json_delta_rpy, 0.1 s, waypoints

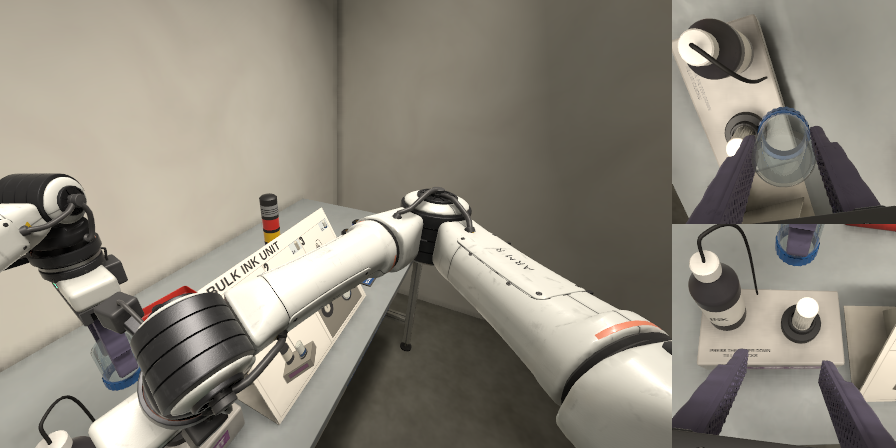R 438 -37 205, 49 13 -86, 26 -97 0, 70. L 601 8 210, 1 0 -100, 97 26 1, 52. Base. Camera 141 -58 593, 70 -56 -44, -63 -78 0

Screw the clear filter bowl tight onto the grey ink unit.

{"right": {"position": {"x": -16.7, "y": 0.5, "z": 5.7}, "rotation": {"roll": -0.7, "pitch": 1.1, "yaw": -0.3}}, "left": {"position": {"x": -14.3, "y": -12.1, "z": -0.1}, "rotation": {"roll": -0.1, "pitch": 0.3, "yaw": 1.5}, "grip": 0.33}}
